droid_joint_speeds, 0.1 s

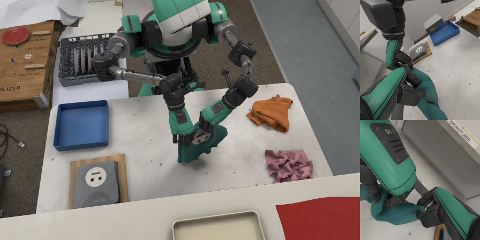R joints 133 29 -85 73 79 -79 38, 714 -108 214, 1 0 -100, 99 11 1, 2, tips 14 43 122, 22 59 125, 4 60 126, -12 53 122, -27 55 109. L joints 123 6 -58 39 97 -92 -44, 681 -9 213, 0 -1 -100, -15 99 -1, 0, tips 21 -43 122, 20 -60 126, 5 -55 126, -12 -50 122, -27 -51 109. Torso joints 60. Base. Camera 1168 -263 1093, -51 15 -85, 25 97 2

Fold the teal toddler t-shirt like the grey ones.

[-0.06, 0.07, -0.05, 0.22, -0.12, -0.01, 0.29, 1.00, 0.000, 0.000, 0.000, 0.000, 0.000, 0.000, 0.000, 0.000, 0.000, 0.000, 0.000, 0.000, 0.000, 0.000, 0.000, -0.15, 0.09, 0.01, 0.21, -0.01, 0.01, -0.08, 0.99, 0.000, 0.000, 0.000, 0.000, 0.000, 0.000, 0.000, 0.000, 0.000, 0.000, 0.000, 0.000, 0.000, 0.000, 0.000, 0.000, 0.000, 0.000, 0.00]
